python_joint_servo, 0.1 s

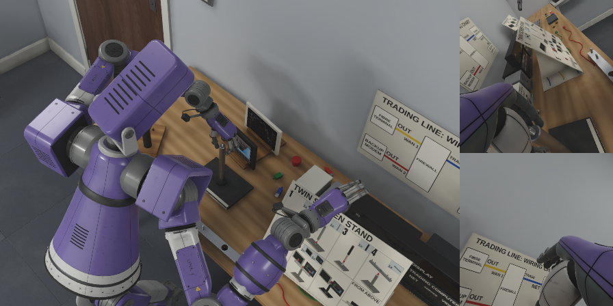R joints -23 37 69 130 41 -28 35, 354 -555 1147, 79 -22 -57, 47 -40 79, 96, tips 15 -12 123, 21 106 124, 4 106 125, -12 107 122. L joints 120 20 -106 100 99 -40 -9, 433 -102 984, 1 1 -100, -8 100 1, 27, tips 15 -26 124, 23 -68 126, 6 -68 125, -10 -40 66. Torso joints 457. Base. Camera -532 -695 2320, 55 32 -77, 54 -84 3
right.servo_j([-0.402, 0.641, 1.199, 2.262, 0.719, -0.494, 0.612])
right.gripper.move(0.096)
right.move_thumb(0.015, -0.012, 0.123)
right.move_index(0.021, 0.106, 0.124)
right.move_middle(0.004, 0.106, 0.125)
right.move_ring(-0.012, 0.107, 0.122)
left.servo_j([2.086, 0.341, -1.844, 1.751, 1.727, -0.691, -0.159])
left.gripper.move(0.027)
left.move_thumb(0.015, -0.026, 0.124)
left.move_index(0.023, -0.068, 0.126)
left.move_middle(0.006, -0.068, 0.125)
left.move_ring(-0.010, -0.040, 0.066)
torso.move(0.457)
base.move(0.000, 0.000, 0.000)

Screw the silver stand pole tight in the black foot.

right.servo_j([-0.401, 0.641, 1.199, 2.263, 0.718, -0.496, 0.612])
right.move_ring(-0.013, 0.107, 0.122)
left.servo_j([2.165, 0.334, -1.928, 1.877, 1.358, -0.642, 0.491])
left.move_index(0.023, -0.067, 0.125)
left.move_middle(0.006, -0.067, 0.125)
